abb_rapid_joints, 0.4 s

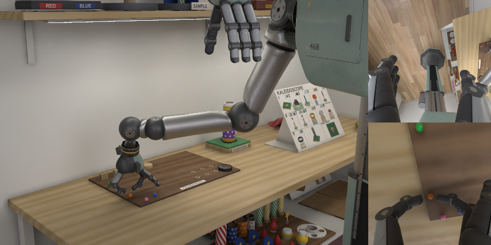R joints 13 14 17 73 2 -85 145, 514 -493 29, 1 -17 -99, -97 -23 3, 24, tips 0 -22 129, 23 103 129, 0 20 131, -23 102 129. L joints 145 20 -119 104 -71 47 -101, 475 100 553, 0 0 -100, 0 -100 0, 126, tips 0 76 145, 23 -74 147, 0 -74 147, -23 -74 147. Torso joints 879. Base. Camera 894 872 634, -38 -89 -25, -92 39 0
T_ROB_R: MoveAbsJ [12.8,13.6,16.6,73.2,1.8,-85.5,145.4], vmax, fine, tool0;
T_ROB_R: g_MoveTo 24.0;
T_ROB_R: Set_thumb [0.0,-21.8,128.5];
T_ROB_R: Set_index [23.0,102.6,129.1];
T_ROB_R: Set_middle [0.0,19.9,130.6];
T_ROB_R: Set_ring [-23.0,102.2,129.3];
T_ROB_L: MoveAbsJ [144.9,20.5,-119.2,104.5,-70.9,47.1,-101.4], vmax, fine, tool0;
T_ROB_L: g_MoveTo 126.1;
T_ROB_L: Set_thumb [0.0,75.7,144.9];
T_ROB_L: Set_index [23.0,-74.0,146.6];
T_ROB_L: Set_middle [0.0,-74.0,146.6];
T_ROB_L: Set_ring [-23.0,-74.0,146.6];
Set_torso [878.9];
Set_base [0.0,0.0,0.0];

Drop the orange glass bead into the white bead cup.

T_ROB_R: MoveAbsJ [12.2,13.2,16.5,71.5,2.2,-83.1,145.3], vmax, fine, tool0;
T_ROB_R: Set_thumb [0.0,-21.7,128.6];
T_ROB_R: Set_index [23.0,102.5,129.4];
T_ROB_R: Set_middle [0.0,20.0,130.5];
T_ROB_R: Set_ring [-23.0,102.1,129.6];
